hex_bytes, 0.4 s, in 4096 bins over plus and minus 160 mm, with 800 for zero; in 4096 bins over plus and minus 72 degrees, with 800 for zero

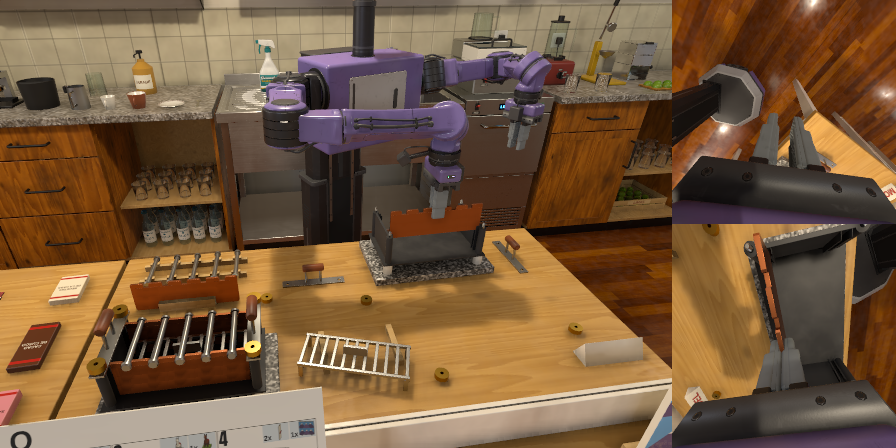R 233 472 889, 0 100 0, -18 0 98, 5. L 527 423 1219, 0 100 0, 59 0 -81, 18. Base. Camera 636, 0 49 87, 100 0 0

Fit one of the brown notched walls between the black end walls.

801801A12800800800FF1800800800800800800CE0800800800
